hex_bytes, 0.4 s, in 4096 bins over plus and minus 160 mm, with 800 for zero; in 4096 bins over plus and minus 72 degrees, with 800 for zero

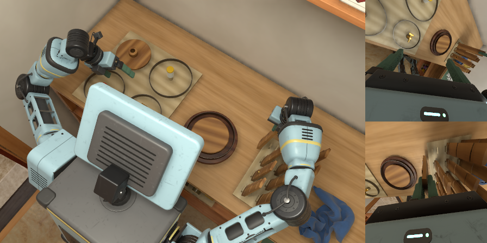R 354 1161 430, -6 100 3, 86 7 -51, 10. L -232 1076 616, 49 87 -4, 84 -48 -27, 110. Base. Camera 2292, 0 93 37, 100 0 0

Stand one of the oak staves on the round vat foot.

46D5BF8387FD7DF66FFFF800800800800800800000800800800
